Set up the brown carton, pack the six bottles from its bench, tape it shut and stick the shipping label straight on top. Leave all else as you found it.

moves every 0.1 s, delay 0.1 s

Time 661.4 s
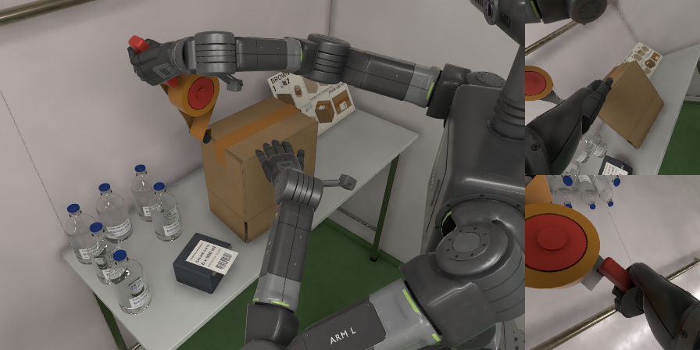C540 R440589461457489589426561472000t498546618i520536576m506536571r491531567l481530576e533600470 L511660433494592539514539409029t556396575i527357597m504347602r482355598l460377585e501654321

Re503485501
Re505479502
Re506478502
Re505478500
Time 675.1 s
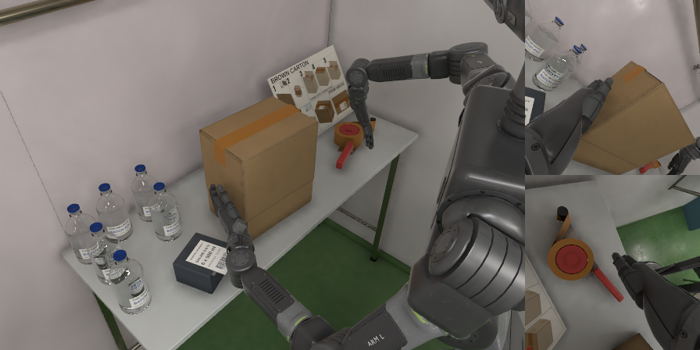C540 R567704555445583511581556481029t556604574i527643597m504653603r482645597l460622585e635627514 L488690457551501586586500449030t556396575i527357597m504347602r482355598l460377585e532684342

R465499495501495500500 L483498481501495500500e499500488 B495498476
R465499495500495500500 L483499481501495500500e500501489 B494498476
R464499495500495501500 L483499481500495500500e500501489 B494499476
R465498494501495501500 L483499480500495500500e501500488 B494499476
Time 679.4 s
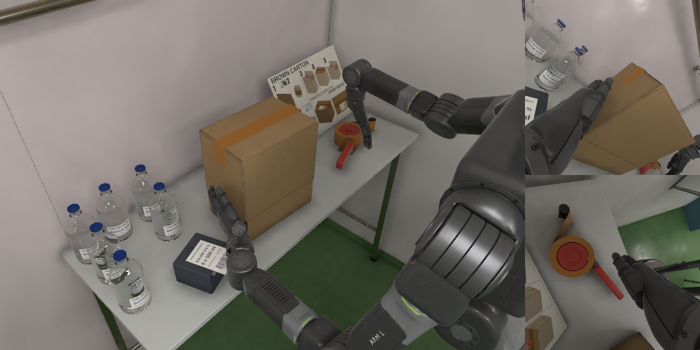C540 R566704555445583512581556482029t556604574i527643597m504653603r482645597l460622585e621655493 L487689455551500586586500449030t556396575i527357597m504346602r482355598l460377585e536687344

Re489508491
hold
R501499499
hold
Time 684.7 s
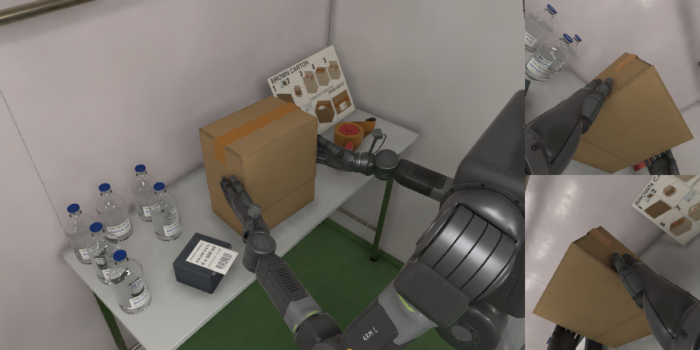C540 R529685492408503461462509592034t556604574i527647592m504658596r482648593l460623585e647690444 L497685464549503587587491451033t556396574i526353592m504342597r482352593l460376584e529685340

R494472497488495490500r500496505 L511471508490504489500i501503504m500505507l501501501e489494505
R495469499486495489500i500496505m501494508r500495506 L510468509487503487500i501505506m500506507r501505506l501502502
R495470501484495487500i500495506m502493508r500494507 L510469511486502485500i501505507m501509510r501506507
R494472503482494485500m502492509r500494508 L508471513484503483500i501506507m501509510r501507508l500502502
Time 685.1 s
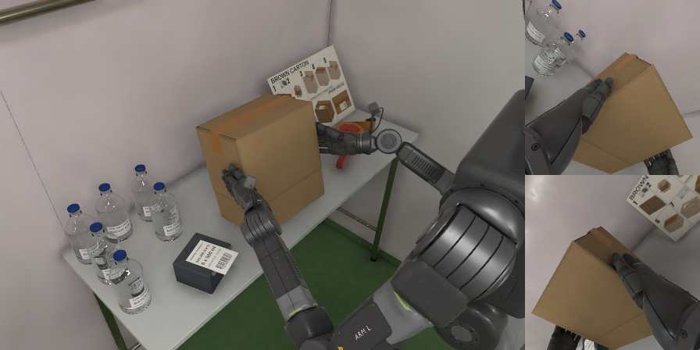C540 R529674494409511460465532588034t556604574i527647592m504658596r482648593l460623584e639690445 L497674465549511587584468457033t556396574i527354593m504343597r482352594l460377584e528684344

R492475506480494484500i500495507m502490511r501493508 L507474515482503481500i500507508r501507508l500502502
R490480507479494483500i500495507m502489512r501492509l500499501 L505478517482503480500m500508509r501507508l500502503
R489486507479493484500i499493508m502489513r500491509 L504486518483503480500m500508509r501507508l500501502
R488492508478493484500i499494507l500499501 L503492519483503479500i500506507m500508509r501507508e473473534
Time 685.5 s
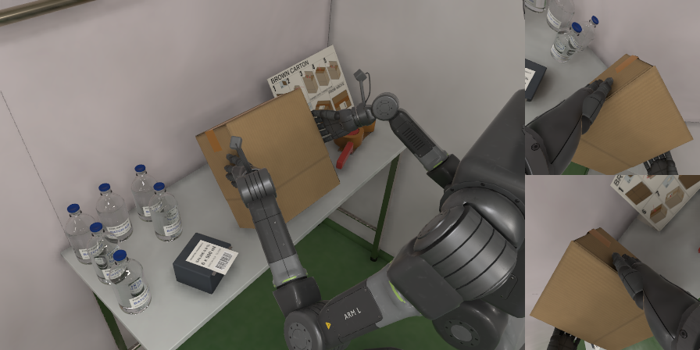C540 R528667500414522454476562575032t556604574i527645595m504656598r483647595l460623585e628683462 L496667470550522584573438473031t556396574i527355595m504344599r482353595l460377586e519677358

R487499508478494484500m502491510r500492509 L503498520483503479500m500509510r501508509e473470531
R485504508478494484500i499494507m502489512l500501500 L503503520484503479500i500507507l500501500e474467529
R485509508478494485500m502488512 L502508520485503478500i500506507m500510511r501508509l499501500e477466527
R484514507479494486500i499493508m502488513r500491509 L500513521486502478500i500507507e485468530
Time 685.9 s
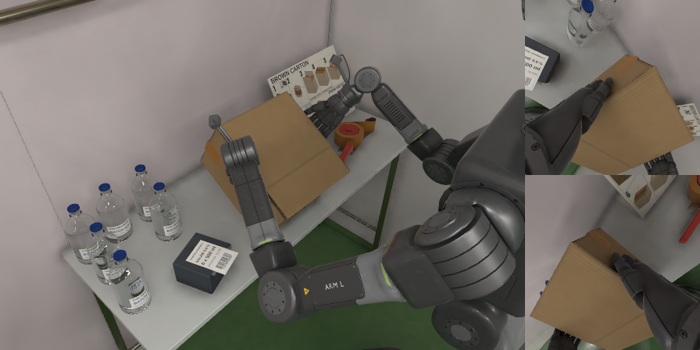C540 R524669507422530446495584554031t556604574i527645595m504656599r483646596l460623585e617673475 L493670476555531578554416495031t556396575i527356596m504345600r482354596l460378586e508663368

R484518506480495487500i499493507m501487513r500491509l500501499 L500517520488501480500m500510511l500501502
R485520504482496490500m501487513 L503519518491501483500m500511511l500502502
R486522501484496492500r500492508 L504520516493502484500l500501501
R487523499486497494500i498494506r500492508 L505521515494501485500m500511511r501507507l500499500
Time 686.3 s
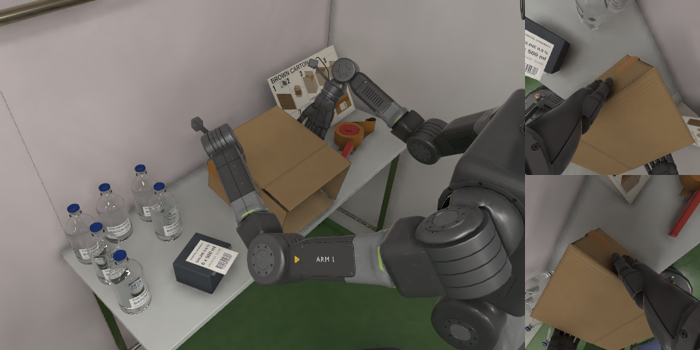C540 R521679513430534437513593535030t556604574i527643597m504654601r483645597l460624584e608663482 L490679481561534572535408514030t556396575i527357597m505346601r482355597l460379586e506654380

R488521499487497495500m501487513 L505520513496501487500
R491519500488498496500 L503518510497500488500r501507507
R497514502490499499500r500492508 L500513504500500490500r500508507l500500499
R504509506 L496507495502500493500i499505506m499510510r500507507l500499499
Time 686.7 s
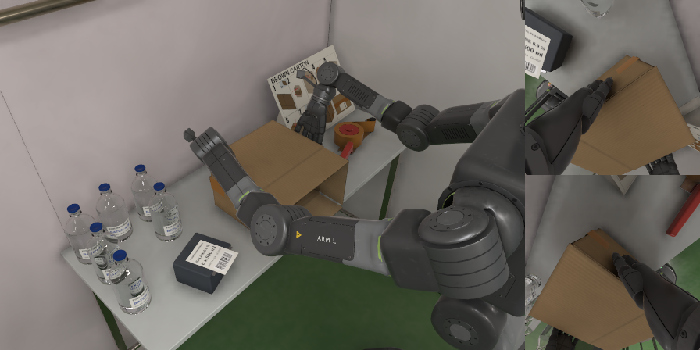C540 R520687516435534432523594525027t556604574i527641599m504651604r482641601l460624584e601655485 L488688482564534569524406524028t556396575i527359599m505348603r483357599l460378586e508646389

R510505509i499497503 L493503489r500506506l500499499
R511503509i500502499m502492507r500496503 L491502487r500503503
R509500508498500502500i501505495m501495504r500506494 L492501489i500496496m499506505r500497497l500500499
Rm500505495r500508493 L495499493i500495494m500495495r500494494l500499499
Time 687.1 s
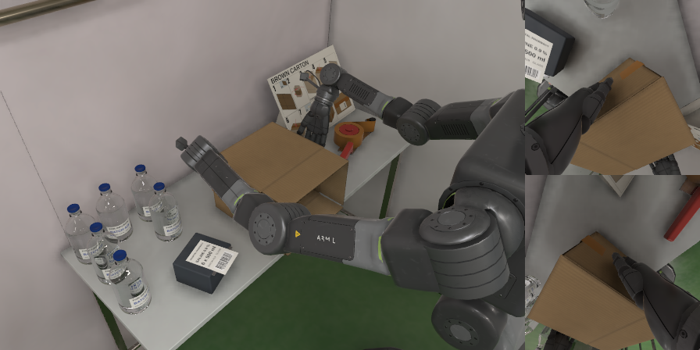C540 R524689520434530431520595522022t556604574i526641600m506641614r482637605l460624584e602653487 L484689478566530569521405522022t556396575i526361602m504357612r483361604l460377585e506647387

R503498500i501503497m499512489r500508493 Li500496495m500491492r500494494l500501500
Rm499510491 Lm501491491l500501501
Rm499506494 Li500499499
Ri500501498
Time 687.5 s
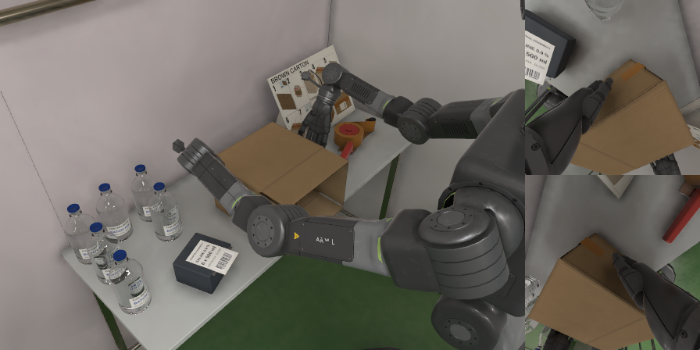C540 R525689521434529431520596521029t555604574i527644597m505652604r482645598l460624584e603653487 L484689478566530569520404522029t556396575i527357597m505348603r483356598l460377585e506647386

Lm500499499
R500498497 L501498498
Ri500501498 L502498497
Ri500501498
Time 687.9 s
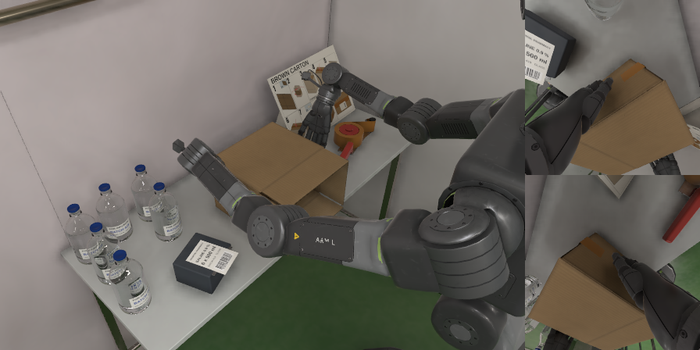C540 R524689520434529431520596521029t555604574i527642599m504653603r482645598l460624584e603653487 L484689478566530569520404522030t556396575i527357597m505347602r483356598l460377585e506647386

Ri500502497
Ri500502497
hold
R503501496504500504500 L502501496504500504500
R506504493509500509500 L505504493509500509500
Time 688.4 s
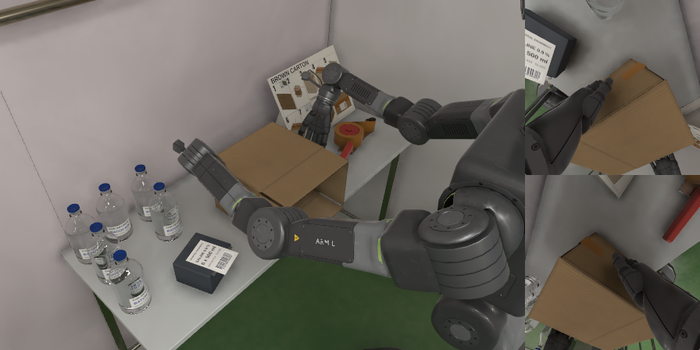C540 R524689520433529431518596523028t555604574i526641600m504653602r482645598l460624584e604655486 L484689478565530570522405520030t556396575i527357597m505347602r483356598l460377585e506649384

R511508489514500515500 L510509488514500515500
R514510487518500519500 L513510486519500519500
R516513486521500522500 L514512484521500522500e515543449
R516513486522500523500 L514512484522500523500e518537451
